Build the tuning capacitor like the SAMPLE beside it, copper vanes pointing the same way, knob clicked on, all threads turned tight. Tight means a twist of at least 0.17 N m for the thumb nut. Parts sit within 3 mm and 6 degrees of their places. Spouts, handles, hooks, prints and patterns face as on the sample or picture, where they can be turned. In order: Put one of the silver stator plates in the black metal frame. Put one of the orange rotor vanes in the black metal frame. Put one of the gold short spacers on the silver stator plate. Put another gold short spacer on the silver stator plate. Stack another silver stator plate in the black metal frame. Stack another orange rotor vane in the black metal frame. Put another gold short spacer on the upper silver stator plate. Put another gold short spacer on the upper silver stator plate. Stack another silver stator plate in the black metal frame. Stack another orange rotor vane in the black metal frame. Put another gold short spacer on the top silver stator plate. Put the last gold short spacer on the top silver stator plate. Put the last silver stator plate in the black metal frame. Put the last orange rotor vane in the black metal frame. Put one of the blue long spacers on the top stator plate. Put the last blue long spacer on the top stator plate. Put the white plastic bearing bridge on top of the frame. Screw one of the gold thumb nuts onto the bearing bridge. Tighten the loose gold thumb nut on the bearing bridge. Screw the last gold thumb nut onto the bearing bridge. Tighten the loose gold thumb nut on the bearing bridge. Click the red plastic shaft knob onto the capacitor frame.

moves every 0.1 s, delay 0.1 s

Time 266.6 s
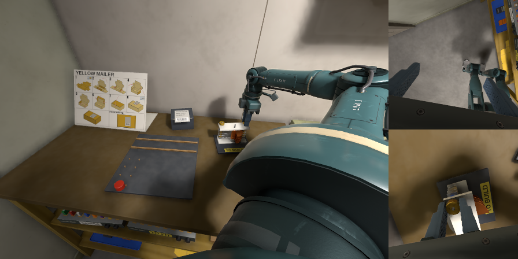C536 R559605397501600500497500400022e590537330 L358543217500600500567500574110e403501158 E452537

hold
R500507501
R500503501500500500512
R500502501
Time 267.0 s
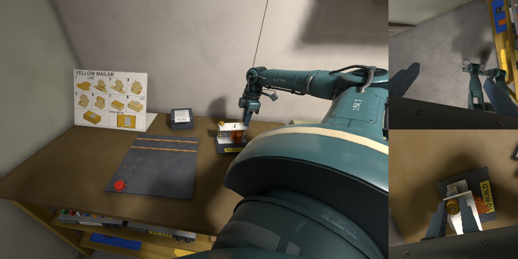C536 R559606397501600500496500400026e590537329 L358543217500600500567500574110e403501157 E452537

hold
hold
R500499499
R500492500
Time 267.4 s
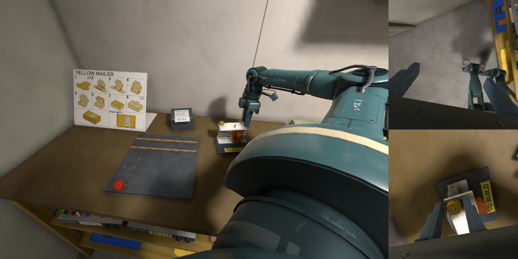C536 R559606397501600500496500400034e589537329 L358542216500600500567500574110e403501157 E452537

R498484499
R486478492500499500500
R471478485500496500511
R459486478500491500500
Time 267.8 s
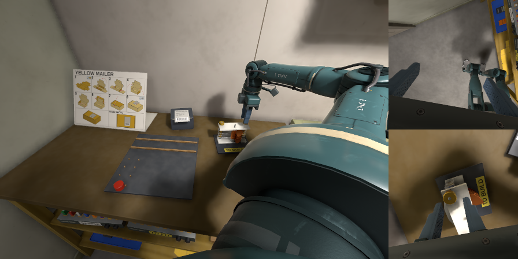C536 R552598394500600500498500400039e590536328 L358542216500600500567500574110e402501157 E452537

R453496475500484500500
R451502474499477500500
R453504475499471500500
R455506476499468500500
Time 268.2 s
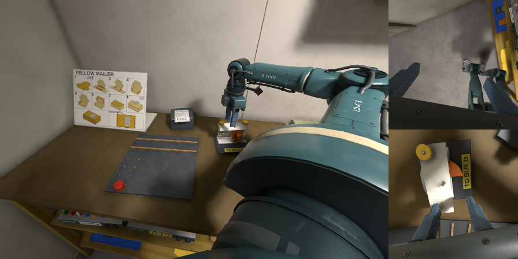C536 R532597383500600500529500404045e587539332 L358542216500600500567500574110e403501157 E452537

R458507477500467500500
R459506478500466501500
R459506478500466501500
R458506478500467500500
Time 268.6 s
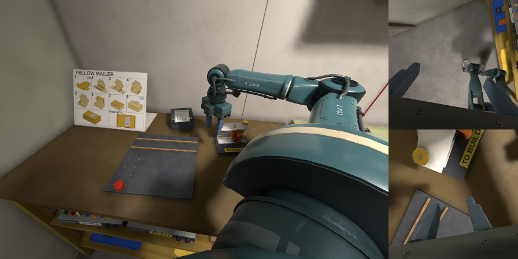C536 R515599374500600500571500430045e581546337 L358542216500600500567500574110e403501157 E452537

R458507477500467500500
R459506478499467500500e472519516
R459506478499467500500
R459506478500467500500
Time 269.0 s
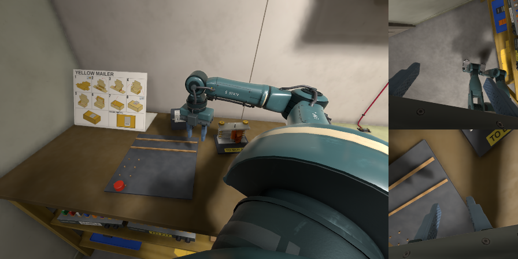C536 R497602364500600499596499471045e569555344 L358542216500600500567500574110e403501157 E452537

R459507477500467500500
R459506478500467500500
R459506478500467501500
R459507478500467501500
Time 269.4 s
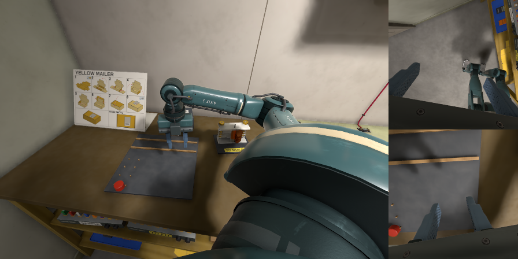C536 R479604355500600500598500519045e553563349 L358543216500600500567500574110e403501157 E452537

R459507478500467500500
R459506478500467500500
R459506478500467500500
R458508477500467500500
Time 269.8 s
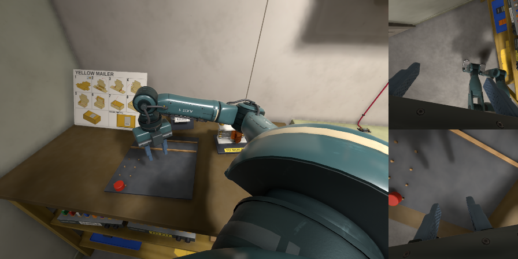C536 R462607346501600500578499563045e535568350 L358543216500600500567500574110e403501157 E452537

R456509476500468501500
R454511475500472501500
R454513475500478500500
R459516478500486500500
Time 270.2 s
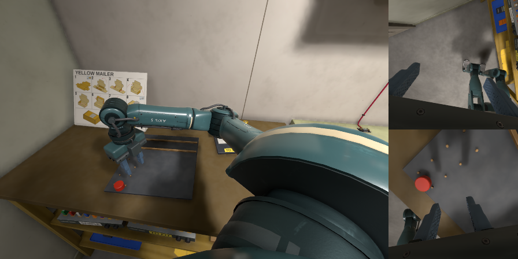C536 R443612335501600500546499589045e516570348 L358543216500600500567500574110e403501157 E452537

R467518482500493501500
R480516489
R490513495
R497507499
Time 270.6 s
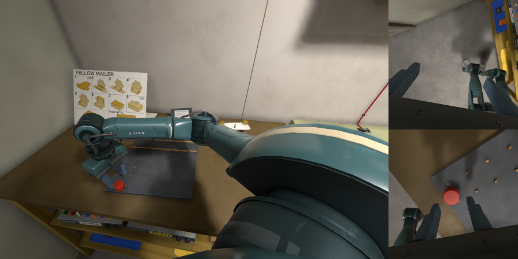C536 R433618330500600501540499592045e507573344 L358543216500600500567500574110e403501157 E452537

hold
hold
hold
R500504500
R500509500
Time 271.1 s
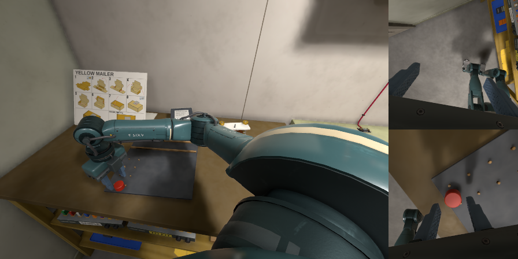C536 R433619330500600501540499592045e507573344 L358543216500600500567500574110e403501157 E452537

R500511500
R499512500499500500500
R499511500
R500511500
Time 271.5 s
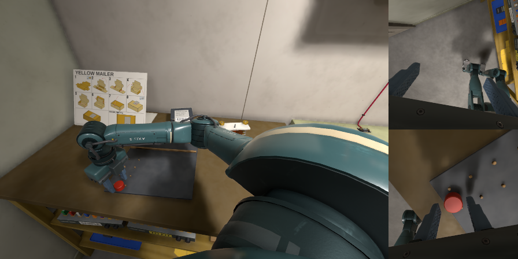C536 R432624330500600500540500592045e507575343 L358543216500600500567500574110e402501157 E452537

R500508500
R500506500
hold
hold
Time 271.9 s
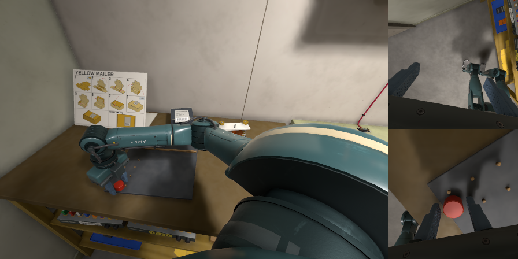C536 R433627330500600500540500592045e507576343 L358543216500600500567500574110e403501157 E452537

R500499500500500500476
hold
R500500500
hold
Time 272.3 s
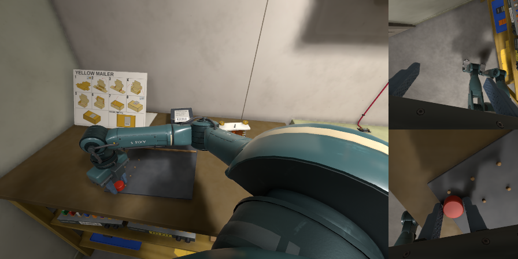C536 R433627330500600500540500592032e507576343 L358543216500600500567500574110e403501157 E452537

hold
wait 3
R500492500
R503482501
R514472508
